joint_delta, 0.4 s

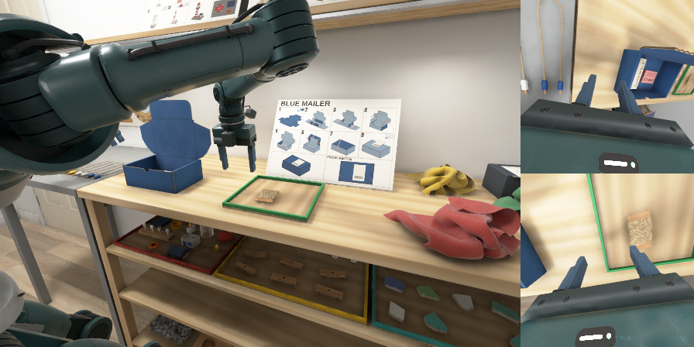R joints 113 52 -120 108 93 -70 50, 471 -248 101, 14 0 -99, 5 -100 0, 77. L joints 102 66 -103 99 108 -68 31, 491 282 139, 17 -37 -91, -1 -93 37, 40. Torso joints 355. Base. Camera -132 -590 321, 86 39 -34, 40 -91 -3

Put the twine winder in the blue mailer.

R494593487448498493351497 L500500500499500499499500 B500500500
